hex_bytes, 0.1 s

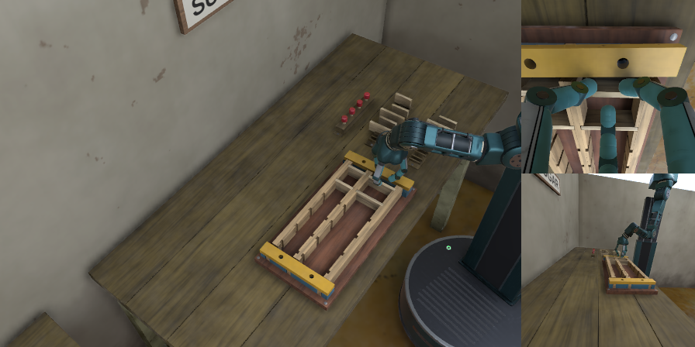R 279 1182 954, -6 100 -5, 36 -2 -93, 29, tips 0 -23 153, 20 11 153, -20 11 153. Base. Camera 1260, -6 77 64, 100 7 0

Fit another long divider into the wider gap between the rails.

86973E7B380B80B7FECDD800800800800800800800800800800800800
